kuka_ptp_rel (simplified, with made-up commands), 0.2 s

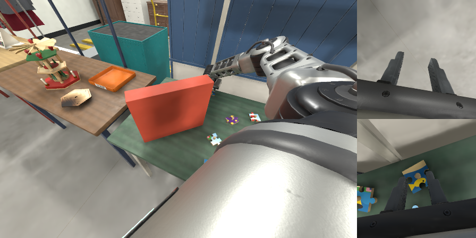R joints 78 62 -120 57 -116 45 92, 467 -649 54, 19 -54 -82, -95 -32 0, 33. L joints 112 72 -95 96 -81 106 -87, 410 400 345, 0 0 -100, -93 38 0, 44. Torso joints 478. Base. Head -40 51. Camera 98 -49 545, 48 -40 -78, -64 -77 0

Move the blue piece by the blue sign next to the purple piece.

R: PTP_REL {A1 -3.61, A2 -2.59, A3 0.64, A4 -5.50, A5 2.62, A6 -2.95, A7 -1.84}
L: PTP_REL {A1 0.01, A2 0.05, A3 0.01, A4 0.05, A5 0.00, A6 0.01, A7 0.00}
